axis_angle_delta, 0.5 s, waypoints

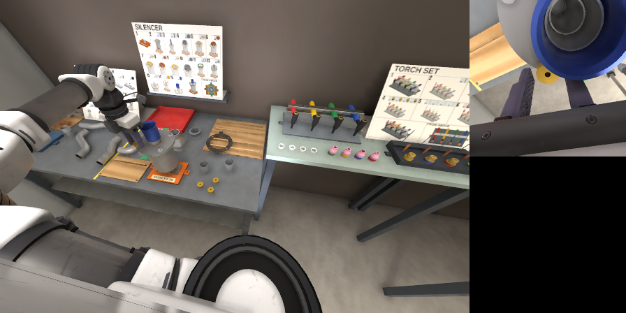R 587 446 211, -1 0 -100, -22 -98 0, 35. Base. Head 11 49. Camera 247 16 610, 65 13 -75, 20 -98 0

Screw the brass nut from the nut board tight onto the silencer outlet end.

position: 0.0 0.0 0.0; rotation: 0.11 -0.02 0.99 1.4; gripper: 0.0
base: 0.0 0.0 0.0
head: -0.1 0.0
